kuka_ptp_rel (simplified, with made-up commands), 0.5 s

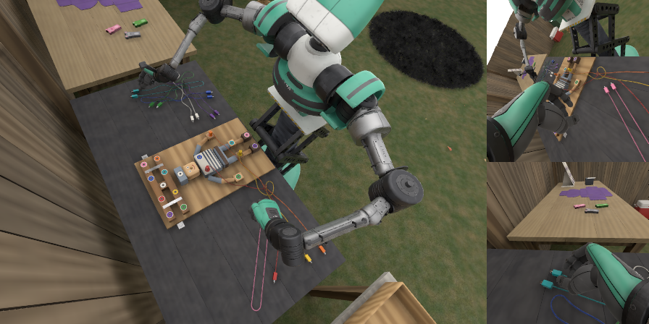R joints 76 70 -103 92 -154 69 -14, 528 -527 30, 61 -13 -78, -22 -98 -1, 8, tips 22 31 125, 21 63 125, 5 45 116, -9 32 67, -20 34 61. L joints 98 69 -90 82 130 -94 -110, 460 336 222, 17 -11 -98, 52 86 0, 9, tips 21 -30 124, 21 -63 125, 5 -44 116, -9 -33 67, -20 -34 60. Torso joints 281. Base. Camera 671 409 928, -34 -33 -88, -83 55 12

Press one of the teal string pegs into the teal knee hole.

R: PTP_REL {A1 -0.27, A2 -2.91, A3 0.57, A4 -0.68, A5 0.32, A6 2.08, A7 0.75}
R: GRIP(8.4)
L: PTP_REL {A1 0.03, A2 0.06, A3 0.01, A4 0.16, A5 -0.01, A6 0.04, A7 0.10}
L: GRIP(9.3)
